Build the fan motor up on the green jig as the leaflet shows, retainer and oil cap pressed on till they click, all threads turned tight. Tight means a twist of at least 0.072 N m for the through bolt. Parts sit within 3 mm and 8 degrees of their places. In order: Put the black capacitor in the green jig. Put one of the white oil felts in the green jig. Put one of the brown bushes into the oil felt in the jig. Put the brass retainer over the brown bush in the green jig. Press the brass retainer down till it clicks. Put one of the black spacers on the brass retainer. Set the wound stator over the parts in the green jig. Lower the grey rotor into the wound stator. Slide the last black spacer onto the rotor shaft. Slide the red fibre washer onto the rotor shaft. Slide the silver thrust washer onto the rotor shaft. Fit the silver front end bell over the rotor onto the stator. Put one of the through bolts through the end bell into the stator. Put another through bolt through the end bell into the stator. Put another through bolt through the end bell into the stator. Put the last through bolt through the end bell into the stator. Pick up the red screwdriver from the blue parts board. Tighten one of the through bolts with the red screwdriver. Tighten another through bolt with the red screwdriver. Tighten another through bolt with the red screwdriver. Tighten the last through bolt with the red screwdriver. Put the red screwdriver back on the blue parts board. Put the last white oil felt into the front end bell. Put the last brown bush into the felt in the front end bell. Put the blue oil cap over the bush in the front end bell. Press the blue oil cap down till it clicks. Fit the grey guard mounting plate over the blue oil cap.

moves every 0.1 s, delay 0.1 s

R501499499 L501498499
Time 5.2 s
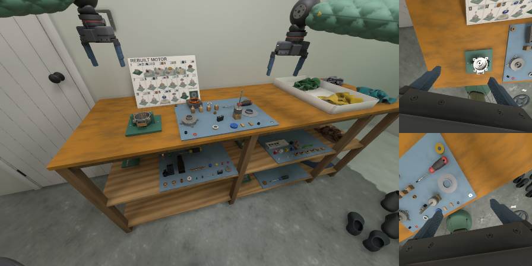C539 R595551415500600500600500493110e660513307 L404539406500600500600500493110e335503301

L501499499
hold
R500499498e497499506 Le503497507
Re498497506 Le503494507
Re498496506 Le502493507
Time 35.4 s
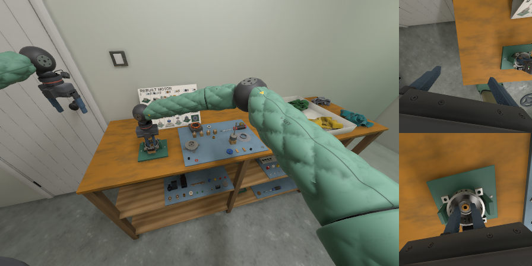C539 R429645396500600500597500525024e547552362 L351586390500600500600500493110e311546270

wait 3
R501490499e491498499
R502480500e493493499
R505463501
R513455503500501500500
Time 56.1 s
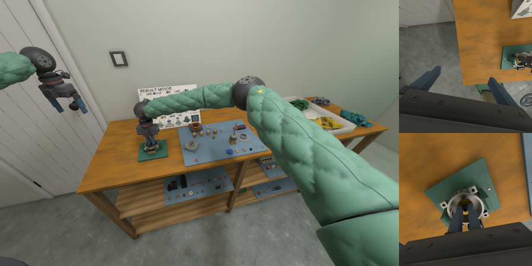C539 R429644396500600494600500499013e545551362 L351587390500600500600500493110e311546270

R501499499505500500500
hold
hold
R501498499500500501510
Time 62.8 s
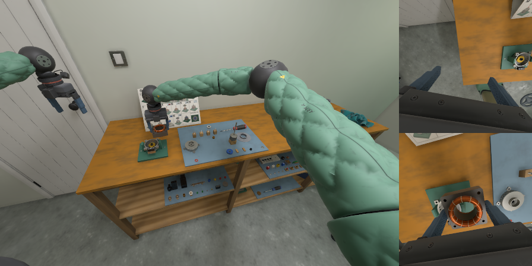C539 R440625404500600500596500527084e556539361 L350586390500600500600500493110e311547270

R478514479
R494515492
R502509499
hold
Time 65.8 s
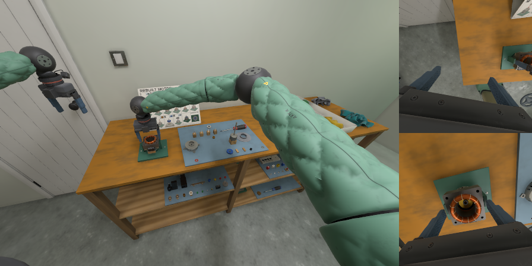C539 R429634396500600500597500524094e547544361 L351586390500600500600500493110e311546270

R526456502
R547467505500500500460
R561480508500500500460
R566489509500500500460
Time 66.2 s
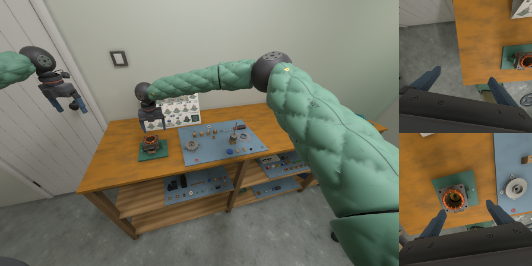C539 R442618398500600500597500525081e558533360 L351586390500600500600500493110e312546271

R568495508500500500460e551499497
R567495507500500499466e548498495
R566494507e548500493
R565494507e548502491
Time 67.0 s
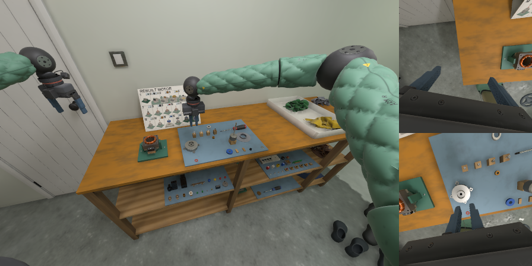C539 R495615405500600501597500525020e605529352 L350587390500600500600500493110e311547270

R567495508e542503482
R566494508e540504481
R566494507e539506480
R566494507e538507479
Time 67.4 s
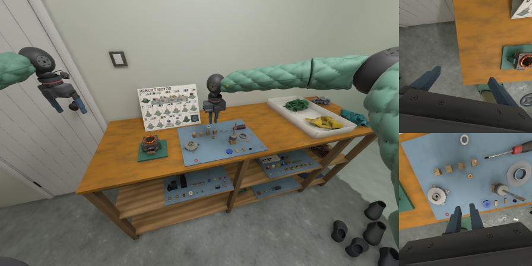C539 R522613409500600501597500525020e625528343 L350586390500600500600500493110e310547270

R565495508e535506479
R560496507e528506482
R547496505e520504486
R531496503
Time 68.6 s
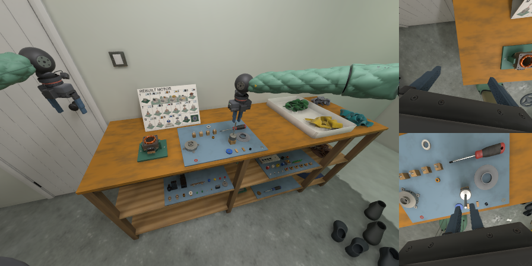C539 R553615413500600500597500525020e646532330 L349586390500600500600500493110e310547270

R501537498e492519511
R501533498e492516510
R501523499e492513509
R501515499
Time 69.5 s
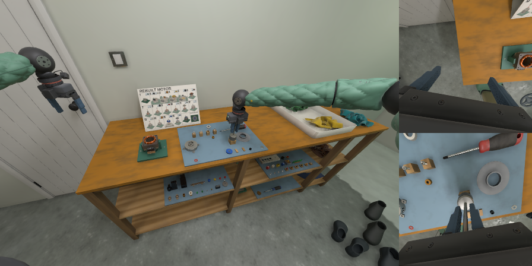C539 R553633413500600500597500525020e645540332 L349586390500600500600500493110e310547270

R501498499500500500480
hold
hold
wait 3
R501497499
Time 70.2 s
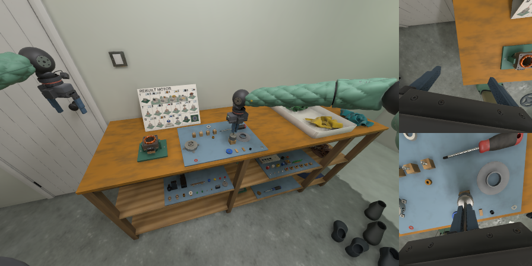C539 R553633413500600500597500525008e645540332 L349586390500600500600500493110e310547270

R501490499
R500481499
R500470499
R497463498
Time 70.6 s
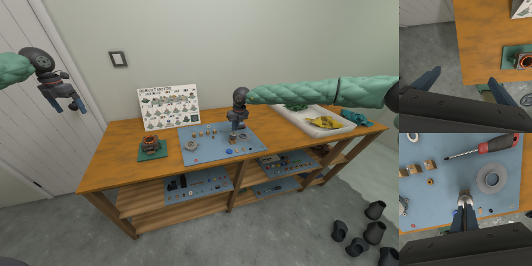C539 R553628413500600500597500525008e645539332 L349586390500600500600500493110e310547270

R479461496e484484509
R459467493e470484519
R443474491e461487525
R439478491e458490526
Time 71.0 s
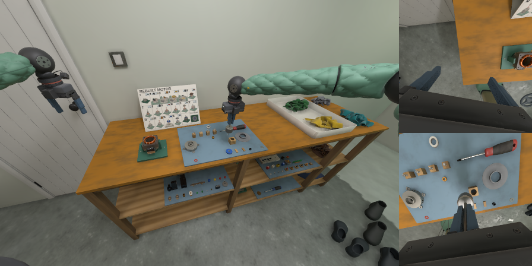C539 R542615411500600500597500525008e641532334 L349586390500600500600500493110e309547270

R439481491e454492527
R440481491e452492526
R441481490e452494524
R440481489e450494523
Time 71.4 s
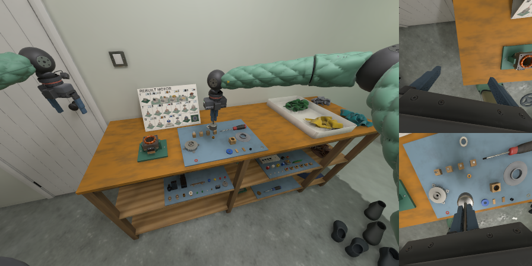C539 R517608408501600500597500525008e626527342 L350587390500600500600500493110e310547270

R439481490e447494522
R439481491e446495520
R439481491e445496518
R439481490e443496516
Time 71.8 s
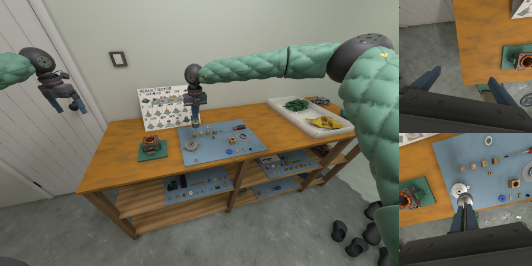C539 R491601404500600500597500525008e607522350 L350587390500600500600500493110e310547270

R439481490e442497514
R440481490e441498512
R441481490e440499510
R441481490e439501508
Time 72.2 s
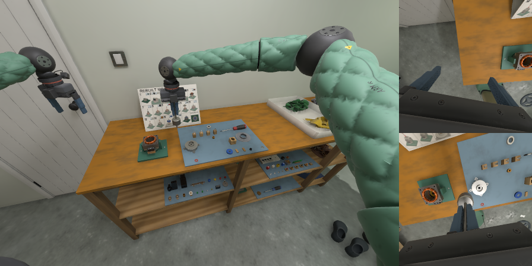C539 R466595401501600500597499525008e586519354 L350587390500600500600500493110e311547270

R439482490e436500505
R440486491e436503503
R442498490e437511503
R448514491e441520504
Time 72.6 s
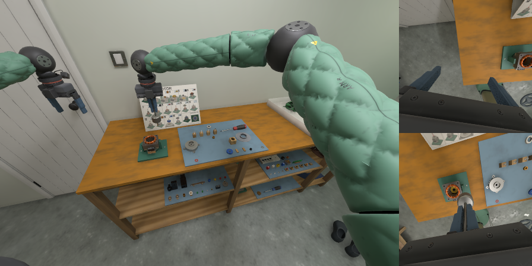C539 R441589397500600500597500524008e564516356 L350586390500600500600500493110e311546270

R469533494e460526505
R489544498e477531507
R501546499e487531507
R504538499
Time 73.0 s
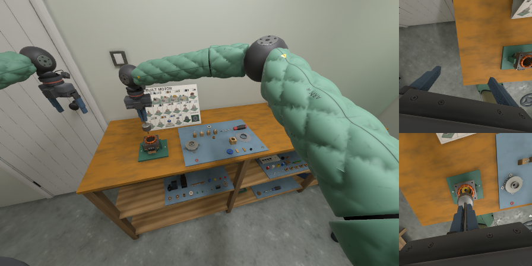C539 R429604396500600500597500524008e550524357 L351587390500600500600500493110e312546271

R502528498
R501520498
R500510498
hold
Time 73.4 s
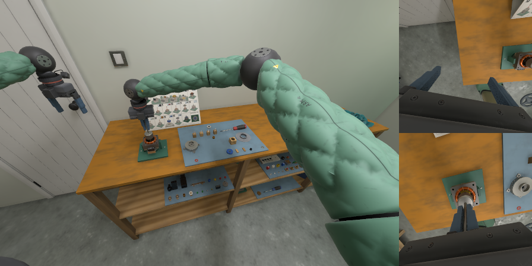C539 R429616395500600500597500525008e548531359 L351586390500600500600500493110e311546270

hold
hold
hold
hold
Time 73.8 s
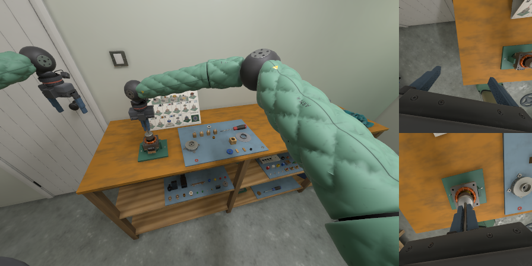C539 R429617396500600500597500525008e548531359 L351586390500600500600500493110e311546270

R502497500
hold
hold
R501497498
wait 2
R501499499
R501501499
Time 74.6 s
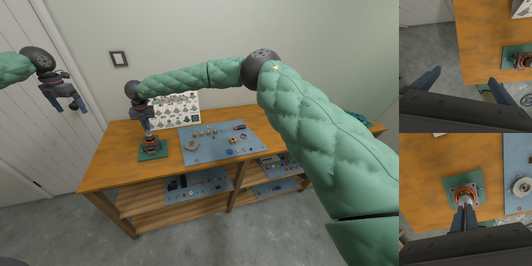C539 R430617396500600500597500525008e549531359 L351586390500600500600500493110e311546270

R501503499
R501503499
R501503498
R501503498
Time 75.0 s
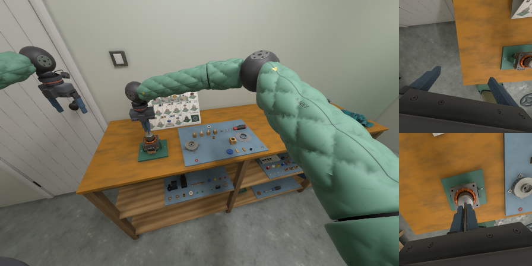C539 R429619396500600500597500525008e548533359 L351587390500600500600500493110e311546270

R501504498
R501504499
R501503499
R501503499
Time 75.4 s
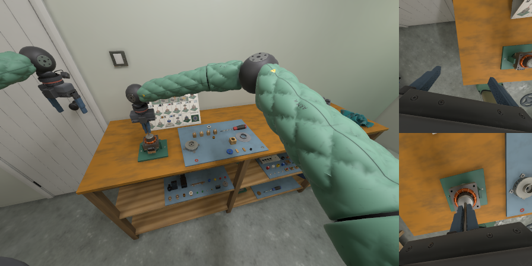C539 R429621396500600500597500525008e548534360 L351586390500600500600500493110e311546270

R501503499
R501502499
R501502499
R501503498
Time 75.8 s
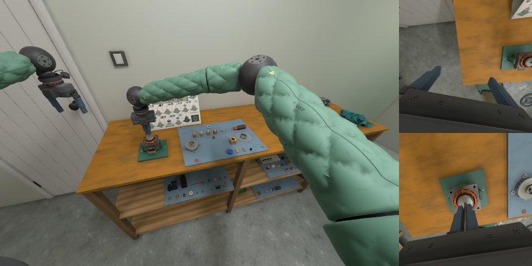C539 R429624396500600500597500525008e548535360 L351587390500600500600500493110e311546270

R501503498
R501503498
R501503499
R501503499
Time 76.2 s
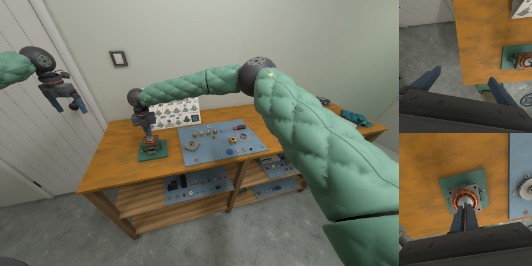C539 R429626396500600500597500525008e548537360 L351587390500600500600500493110e311546270

R501502499
R501501498
R501500498
hold
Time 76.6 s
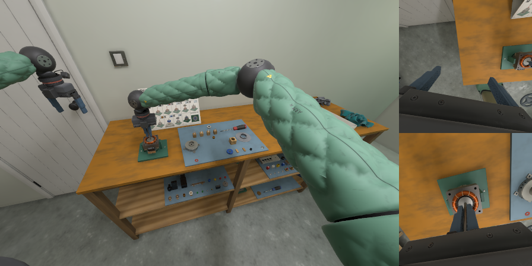C539 R429628396500600500597500525008e547538360 L351587390500600500600500493110e311546270

hold
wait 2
R501499499500500500516
hold
hold
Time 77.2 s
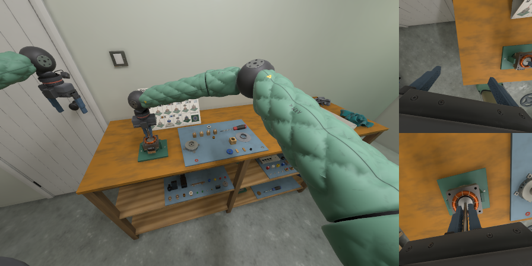C539 R429628396500600500597500525023e547538360 L351586390500600500600500493110e311546270

hold
R501494499
R501486499
R501474499e493493498
R501461498e495484496
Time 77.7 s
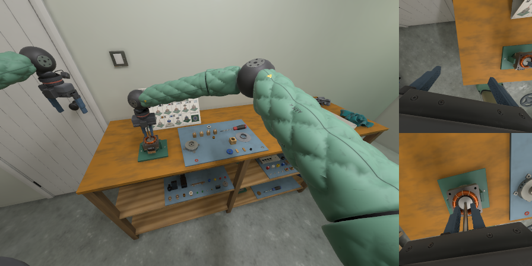C539 R429626396500600500597500525024e547537360 L351587390500600500600500493110e311546270

R503450499
R507442499
R520446500
R540462499
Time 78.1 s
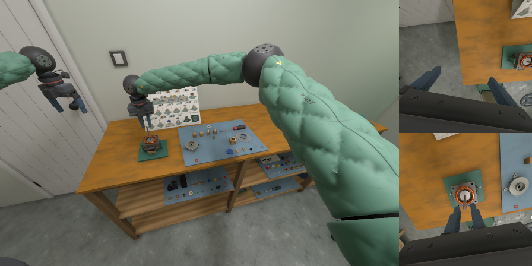C539 R430608396500600500597500525024e550527358 L351586390500600500600500493110e311546270

R556482500499500500503e544492499
R562499500e547498499
R564510500
R563515499500500500500
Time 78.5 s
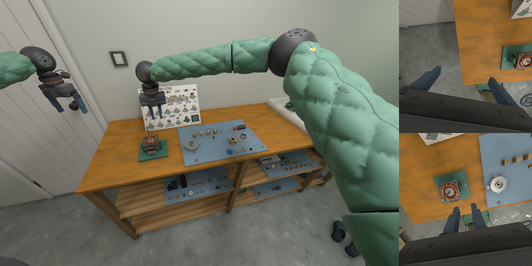C539 R450599396500600500597500525027e569520357 L351586390500600500600500493110e311546271

R561515499
R561515499e545509494
R563515499
R561514499
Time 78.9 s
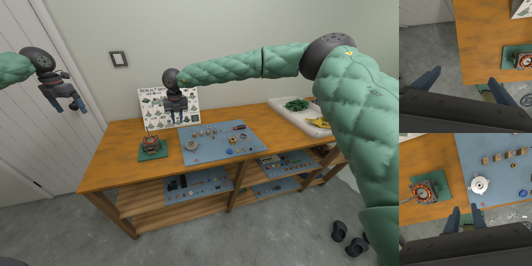C539 R475606396500600500597500524027e592522354 L350587390500600500600500493110e311546270

R564516499e546514489
R563515499e543511487
R561514499e542511485
R563515499e543513483
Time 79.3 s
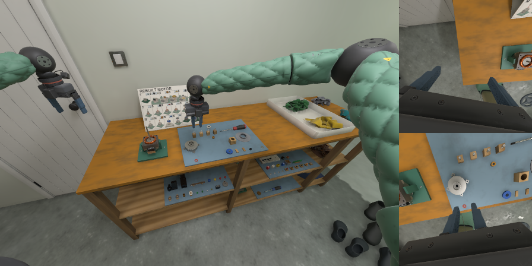C539 R500612396500600500597500525027e613525348 L350586390500600500600500493110e310547270

R563515499e541514482
R563515500e541514480
R562515500e538513479
R561515499
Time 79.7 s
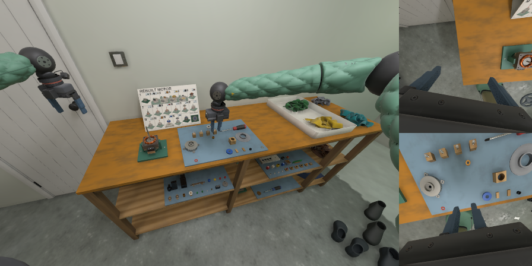C539 R525619397500600500597500525027e633529338 L350587390500600500600500493110e310547270

R562514499
R563515499e534516476
R562515499e530512476
R562515499e529513475
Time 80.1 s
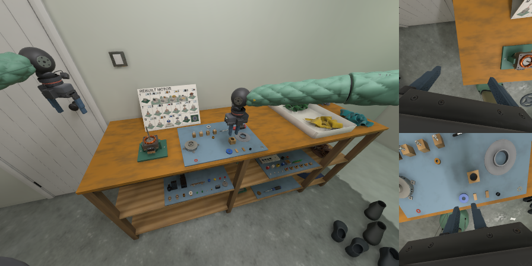C539 R550626397500600500597500525027e650534327 L349586390500600500600500493110e310547270

R559518499e526515477
R555522500e522516480
R541524500
R521523499
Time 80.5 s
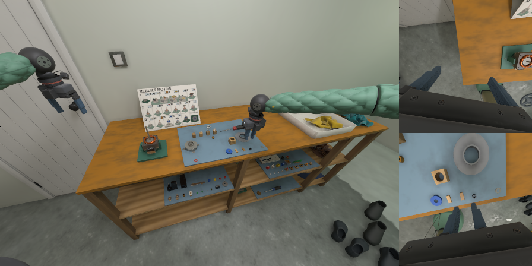C539 R574634397500600500597500525027e663539315 L349586391500600500600500493110e310547271

R505516499
R500507499
hold
hold
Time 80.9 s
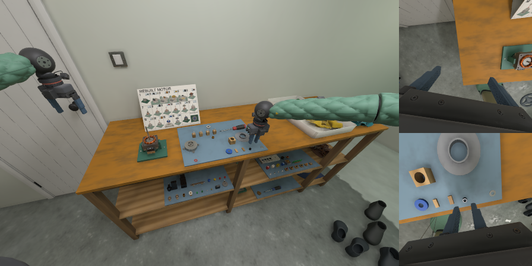C539 R579641397500600500597500525027e665543313 L349587391500600500600500493110e310547270

hold
hold
hold
R500500500
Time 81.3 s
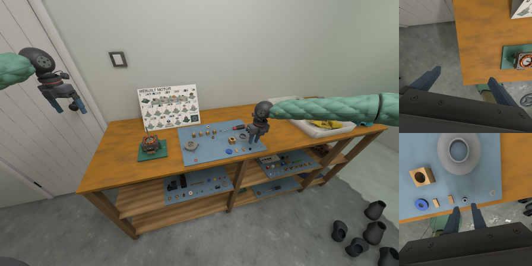C539 R579641397500600500597500525027e665543313 L349586391500600500600500493110e310547271

hold
hold
hold
R501505498
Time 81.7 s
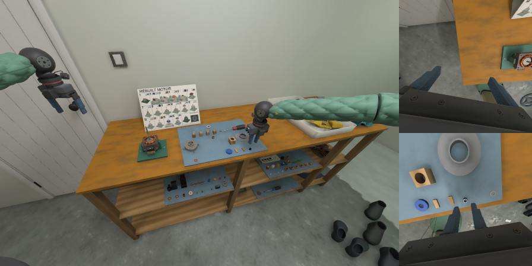C539 R579641398500600500597500525027e665543314 L349587391500600500600500493110e310547270

R500513498
R500523498
R500528498
R501524498e492512511
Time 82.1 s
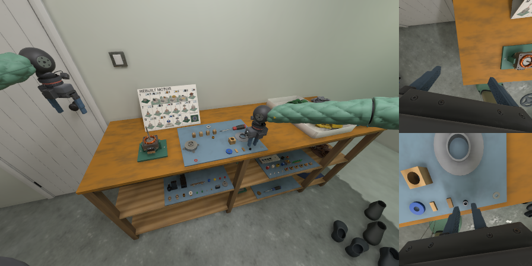C539 R579648397500600500597500525027e664545315 L349587391500600500600500493110e310547271

R501516498e493507509
R501505499
R501501499
hold
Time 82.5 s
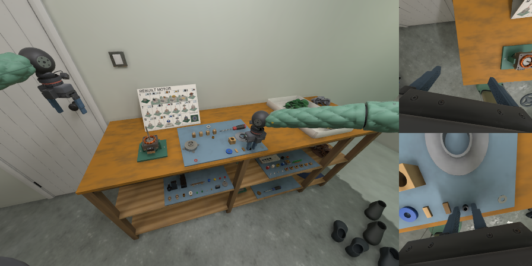C539 R579654397500600500597500525027e663548316 L349586390500600500600500493110e310547270

hold
R501499499500500500481
hold
hold
hold
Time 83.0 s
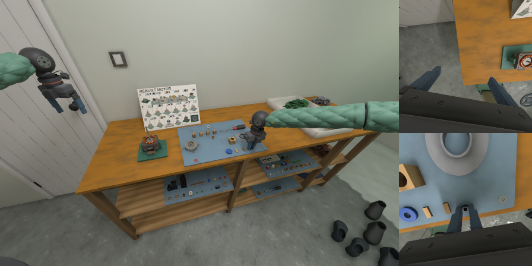C539 R579654397500600500597500525014e663548316 L349586391500600500600500493110e310547271

R500497499
R500490499
R496482499
R481473499
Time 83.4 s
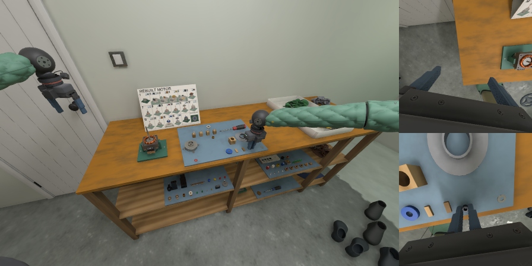C539 R579652397500600500597500525013e663548316 L349586391500600500600500493110e310547270

R463469498e479487521
R449473498e469487530
R443478499e465490533
R440483499e461494535
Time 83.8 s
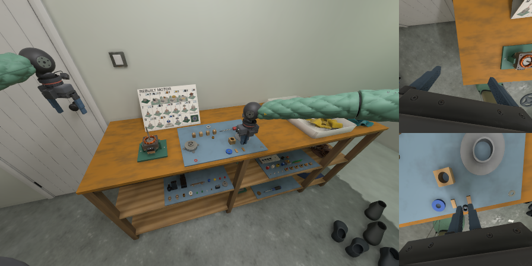C539 R562641397500600500597500525013e657542322 L349587391500600500600500493110e309547271

R441483499e461494533
R441483498e459494532
R441482498e457494531
R440483498e453494531
